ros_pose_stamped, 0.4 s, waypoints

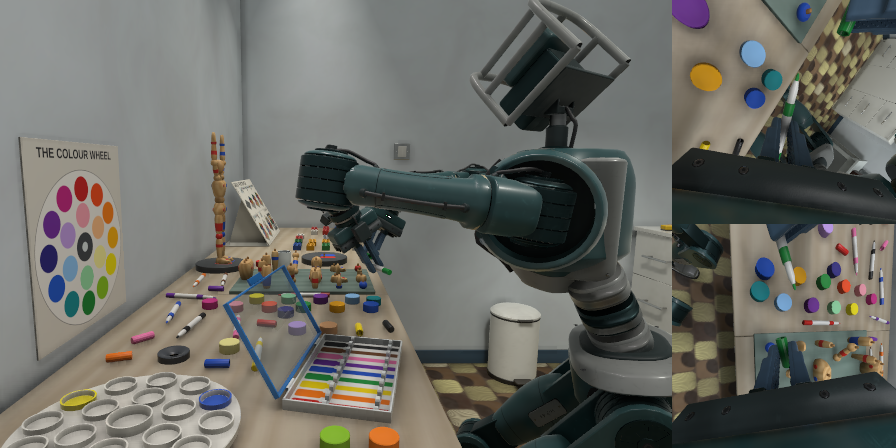R 452 -123 107, 22 47 -85, 66 57 49, 14. L 384 9 109, -37 -36 -86, -55 -66 51, 11. Base. Camera 34 937 331, 43 -89 -13, -90 -44 1
right_pose: {position: {x: 0.4518, y: -0.1228, z: 0.1072}, orientation: {x: 0.378, y: 0.885, z: 0.272, w: 0.010}}
right_gripper: {position: 0.0135}
left_pose: {position: {x: 0.3844, y: 0.0095, z: 0.1086}, orientation: {x: 0.902, y: -0.337, z: -0.116, w: 0.242}}
left_gripper: {position: 0.0110}
base: {forward: 0.0000, left: 0.0000, turn_left: 0.000}

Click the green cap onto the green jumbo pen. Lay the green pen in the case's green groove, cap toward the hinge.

right_pose: {position: {x: 0.4419, y: -0.0913, z: 0.0961}, orientation: {x: 0.347, y: 0.893, z: 0.286, w: 0.022}}
right_gripper: {position: 0.0000}
left_pose: {position: {x: 0.3820, y: -0.0087, z: 0.0967}, orientation: {x: 0.888, y: -0.365, z: -0.110, w: 0.258}}
left_gripper: {position: 0.0003}
base: {forward: -0.0001, left: 0.0001, turn_left: 0.000}
